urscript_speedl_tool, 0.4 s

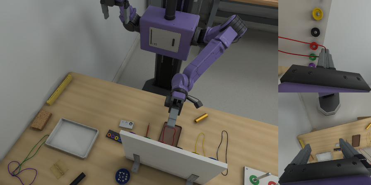R -115 490 774, 0 100 0, 92 0 -38, 94. L 102 634 304, -33 0 -94, 0 -100 0, 1. Camera 950, -2 81 58, 100 2 0

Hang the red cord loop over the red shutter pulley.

speedl(in_tool([0.000, 0.000, 0.000, 0.00, 0.00, 0.00]), a=5) # right
rq_move(0) # right
speedl(in_tool([-0.007, -0.019, 0.092, 0.00, 0.00, 0.00]), a=5) # left
rq_move(254) # left
